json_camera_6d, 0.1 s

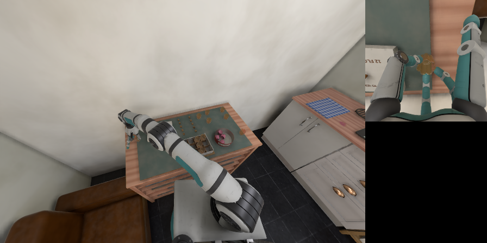R -369 124 980, 0 63 77, -76 -51 41, 36, tips 0 -26 146, 102 -33 138, 16 21 146, -15 21 146, -102 -33 138. Base. Camera 899, 0 -64 -77
{"arm": {"position": [-0.369, 0.124, 0.980], "rotation": [-0.654, 0.583, -0.482, -0.756, -0.507, 0.413], "gripper": 0.036, "thumb": [0.000, -0.026, 0.146], "index": [0.102, -0.033, 0.138], "middle": [0.016, 0.021, 0.146], "ring": [-0.015, 0.021, 0.146], "little": [-0.102, -0.033, 0.138]}, "base": [0.000, 0.000, 0.000]}

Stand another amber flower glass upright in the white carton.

{"arm": {"position": [-0.369, 0.113, 0.966], "rotation": [-0.654, 0.583, -0.482, -0.756, -0.507, 0.414], "gripper": 0.021, "thumb": [0.000, -0.012, 0.139], "index": [0.100, -0.032, 0.140], "middle": [0.008, 0.011, 0.141], "ring": [-0.008, 0.011, 0.141], "little": [-0.098, -0.032, 0.140]}, "base": [0.000, 0.000, 0.000]}
